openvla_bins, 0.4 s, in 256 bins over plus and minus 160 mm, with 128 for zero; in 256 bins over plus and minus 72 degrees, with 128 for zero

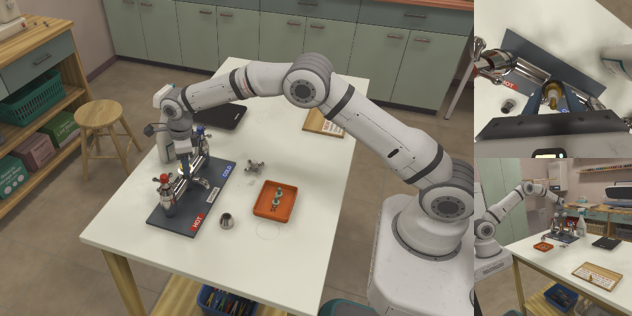R -159 22 1169, 1 75 66, -24 -64 73, 46. Base. Camera 900, -1 -75 -66

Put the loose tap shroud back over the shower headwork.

129 119 120 128 127 127 141 128 128 128
